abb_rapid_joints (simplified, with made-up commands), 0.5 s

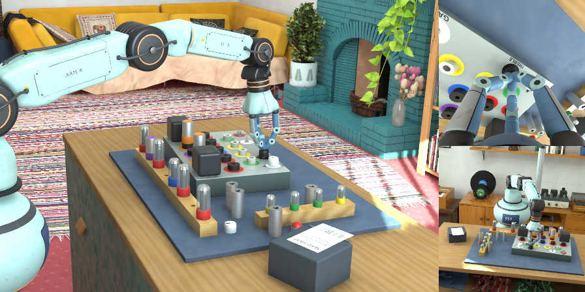R joints -16 66 32 -7 71 108, 701 177 98, 11 -6 -99, -1 -100 6, 0, tips 0 -5 145, 5 2 147, -4 3 146. Torso joints 311. Base. Camera -61 -1370 646, 36 88 -31, 93 -37 1
MoveAbsJ [-15.8,66.4,32.4,-6.9,71.0,108.2], v10, fine, tool0;
g_MoveTo 0.0;
Set_thumb [0.0,-5.5,145.2];
Set_index [5.1,2.4,146.6];
Set_middle [-4.4,3.0,145.6];
Set_torso [310.5];
Set_base [0.0,0.0,0.0];

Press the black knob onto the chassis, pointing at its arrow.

MoveAbsJ [-15.7,66.6,30.6,-6.5,73.3,107.8], v20, fine, tool0;
g_MoveTo 55.1;
Set_thumb [0.0,26.5,120.1];
Set_index [-35.3,-20.4,101.3];
Set_middle [33.6,-19.9,103.5];
Set_base [-0.1,0.2,0.0];
